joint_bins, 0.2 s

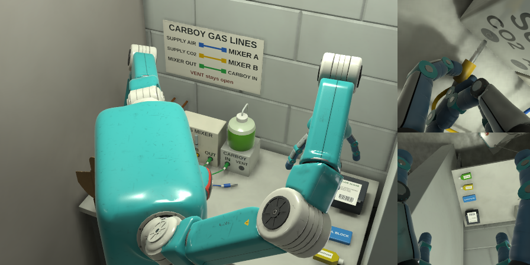R joints 127 63 -75 86 131 -116 -28, 362 -211 708, 0 0 -100, 0 100 0, 126, tips 0 -73 123, 72 0 123, 0 72 123, -72 0 123. L joints 10 89 -113 97 -45 -42 11, 27 665 46, 29 36 -89, 55 70 46, 0, tips 0 -23 79, 12 0 121, 0 6 96, -11 0 121. Torso joints 629. Base. Camera -12 -948 1426, 12 77 -63, 99 -16 -2

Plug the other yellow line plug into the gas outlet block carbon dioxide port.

128 128 128 128 128 128 128 255 128 128 128 128 128 128 128 128 128 128 128 128 129 128 129 124 124 132 130 0 128 128 128 128 128 128 128 128 128 128 128 128 128 128 128 128
